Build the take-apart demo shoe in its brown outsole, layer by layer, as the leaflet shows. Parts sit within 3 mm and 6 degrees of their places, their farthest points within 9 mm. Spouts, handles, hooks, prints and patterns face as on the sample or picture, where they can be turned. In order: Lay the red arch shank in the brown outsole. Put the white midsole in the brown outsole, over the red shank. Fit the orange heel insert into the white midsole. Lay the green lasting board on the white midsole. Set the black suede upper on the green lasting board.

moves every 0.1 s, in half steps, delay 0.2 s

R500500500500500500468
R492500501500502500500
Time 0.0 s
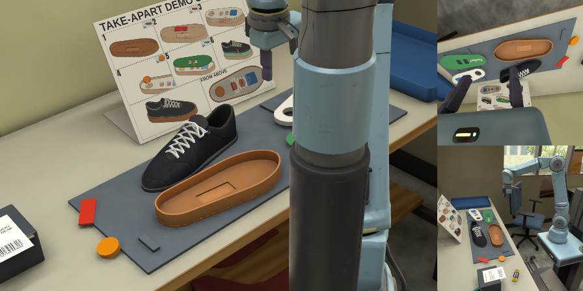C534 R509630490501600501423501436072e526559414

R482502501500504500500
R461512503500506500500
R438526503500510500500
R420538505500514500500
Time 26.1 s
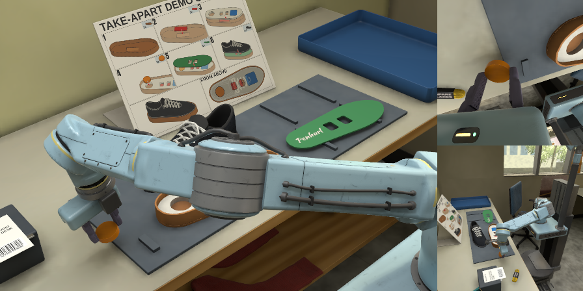C534 R435691469516598514575479563042e491627414

hold
R507494505500500502500
R520490514497502504500
R541488530495504507500
R559488544494506509500
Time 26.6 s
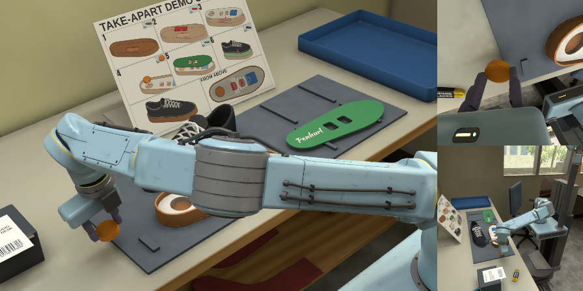C534 R436690469515598514575479563042e491626414

R574490552492506511500
R580492560492506511500
R580498560492506511500
R575502555492506511500
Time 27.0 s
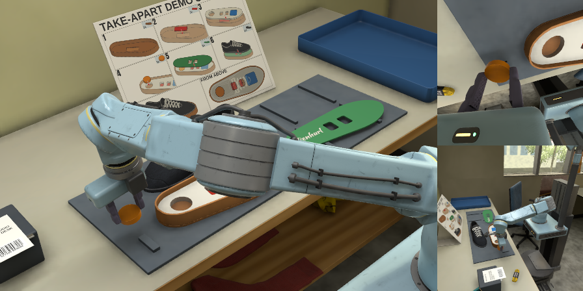C534 R448688478509599509578487561042e494617415

R567508547492506509500
R550512538495504507500
R529514522497502504500
R516512511498502502500
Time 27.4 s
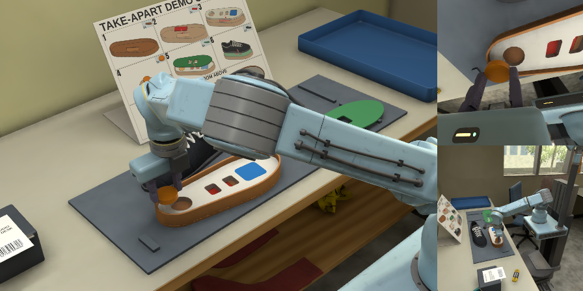C534 R464688490502600502581498558042e497608422

R507508505
hold
hold
hold
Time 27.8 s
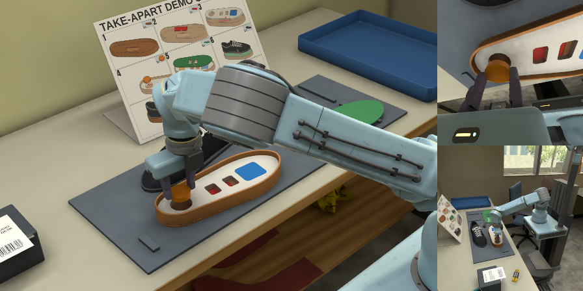C534 R468691494500600500582500557042e497607426

hold
R500510500
R500520500
R500524500
R500522500
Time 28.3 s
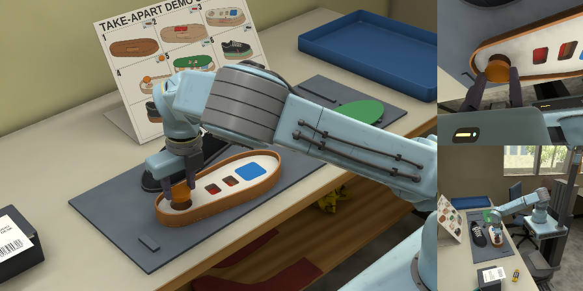C534 R468692494500600500582500557042e496608426

R500518500
R500514500500500500510
R500510500500500500506
hold
